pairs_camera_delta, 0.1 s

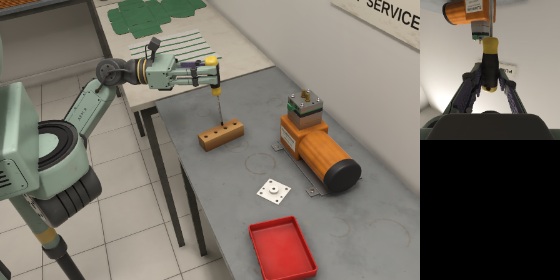R 1 -166 896, 99 1 -17, 14 -64 75, 32. Base. Camera 665, -11 -76 -64

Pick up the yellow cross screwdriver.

position x=+3 y=+3 z=+4 grip=-32 | base forward=+0 left=+0 turn_left=+0.0
